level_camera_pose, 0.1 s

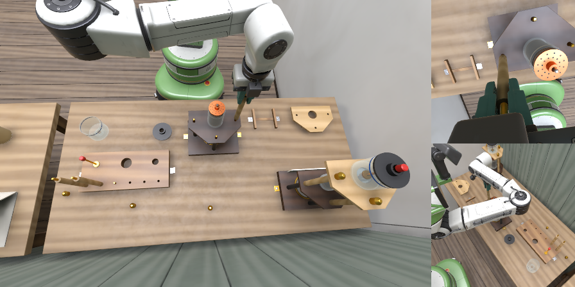R 120 502 310, 0 100 0, -100 0 -7, 17. Base. Camera 1541, 6 95 31, 100 -7 0
R530625328500600500400500493017 B500500500

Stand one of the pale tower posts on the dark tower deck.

R530629328500600500400500493000
